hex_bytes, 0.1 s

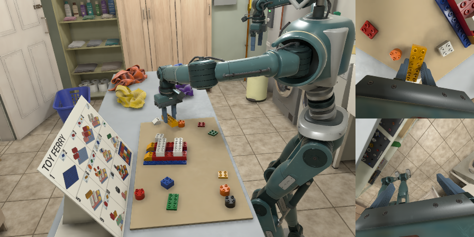R 404 395 1537, 0 100 0, 52 0 85, 110. L -66 580 1095, 0 100 1, -87 0 -50, 31. Base. Camera 644, -3 47 88, 100 5 0

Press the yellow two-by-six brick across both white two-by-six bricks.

80080080080080080000088785C7D480380A72AD03800800800
